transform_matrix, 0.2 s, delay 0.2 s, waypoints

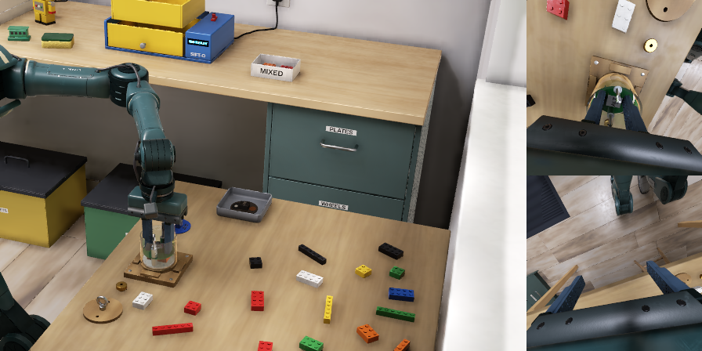R 341 -239 165, 0 0 -100, 0 100 0, 110. L 532 159 57, 0 1 -100, -98 -18 0, 32. Base. Camera 1274 -1007 946, -36 81 -46, 90 43 5
right matrix: -1.000 0.000 0.001 0.341 0.000 1.000 0.000 -0.239 -0.001 0.000 -1.000 0.165; gripper: 0.110
left matrix: 0.181 -0.984 0.002 0.532 -0.984 -0.181 0.008 0.159 -0.007 -0.003 -1.000 0.057; gripper: 0.032
base: 0.000 0.000 0.000

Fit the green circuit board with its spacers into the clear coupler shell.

left matrix: 0.173 -0.985 0.000 0.532 -0.985 -0.173 0.008 0.160 -0.008 -0.001 -1.000 0.083
